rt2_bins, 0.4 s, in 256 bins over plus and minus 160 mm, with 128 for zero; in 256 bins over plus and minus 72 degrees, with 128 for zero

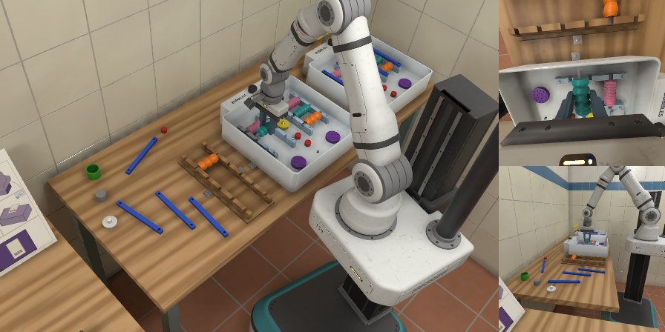R 82 -443 125, 1 1 -100, 24 -97 -1, 30. Base. Camera 796 485 1255, -38 -54 -75, -85 51 7

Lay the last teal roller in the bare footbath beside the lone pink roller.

0 114 110 100 128 128 128 255 128 128 128
